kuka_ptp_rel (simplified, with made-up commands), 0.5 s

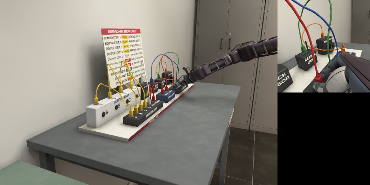R joints 49 70 -75 67 12 -51 162, 510 -632 64, 71 -26 -65, -27 -96 9, 5, tips 17 26 104, 14 49 105, 5 38 53, -8 37 47, -19 35 43. Torso joints 671. Base. Camera 829 765 396, -6 -96 -26, -100 7 -1

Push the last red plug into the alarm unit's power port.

PTP_REL {A1 0.03, A2 6.55, A3 1.21, A4 10.94, A5 1.68, A6 -4.91, A7 -0.74}
GRIP(15.6)
SET_thumb({thumb_x -4.6, thumb_y -6.5, thumb_z 0.4})
SET_index({index_x -0.7, index_y 8.7, index_z 0.1})
SET_middle({middle_x 0.1, middle_y -1.9, middle_z 8.4})
SET_ring({ring_x 0.2, ring_y -2.0, ring_z 6.7})
SET_little({little_x 0.4, little_y -1.6, little_z 4.6})
